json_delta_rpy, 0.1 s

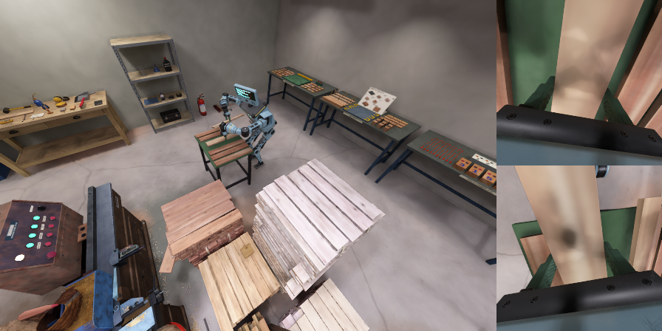R 381 -209 138, -5 35 -94, -11 93 35, 76. L 576 25 66, -3 -6 -100, 2 100 -6, 76. Base. Camera 1270 1691 1490, -36 -56 -74, -84 54 1

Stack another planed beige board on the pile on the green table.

{"right": {"grip": 0.60}, "left": {"position": {"x": 9.4, "y": -9.4, "z": -5.9}, "rotation": {"roll": 1.0, "pitch": 0.2, "yaw": 0.3}, "grip": 0.60}}
